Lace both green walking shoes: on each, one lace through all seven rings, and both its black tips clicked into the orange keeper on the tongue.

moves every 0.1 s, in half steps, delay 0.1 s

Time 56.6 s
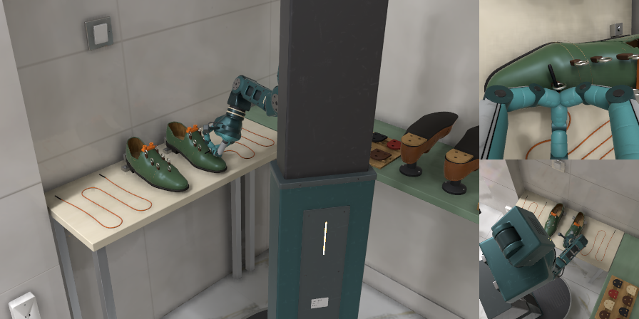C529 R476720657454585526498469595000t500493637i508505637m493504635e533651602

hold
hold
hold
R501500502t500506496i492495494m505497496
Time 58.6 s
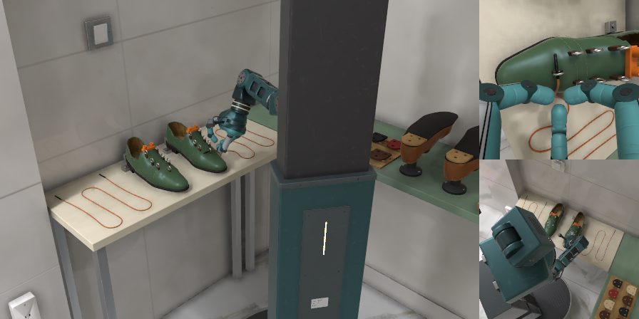C529 R480714656453584526498469595013t500485636i513507637m487507637e535652599

R488496489491534504500
R479500483485562507500
R469506477482584509500
R461510473484594513500
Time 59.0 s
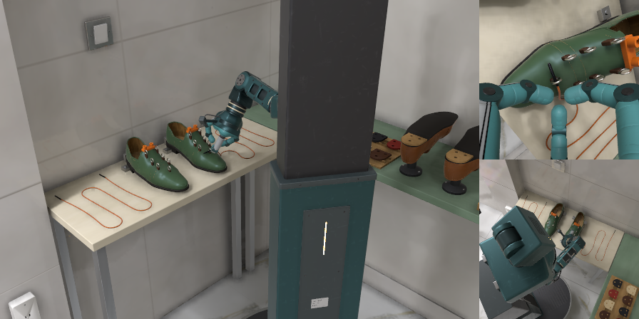C529 R477714654461586534529477593015t500484636i514508637m486508637e537652595

R459510474488592515500
R462516482491578515500
R468522495494560516500
R484524508498534511500
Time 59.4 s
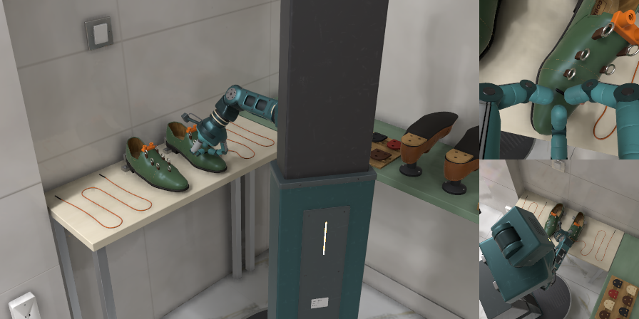C529 R469717650477586545578489562016t500484636i514508637m486508637e541652589

R498518516
R503510512500502500500
Rt500503500i497499500m503498500
Rt500505500i496497500m504498500
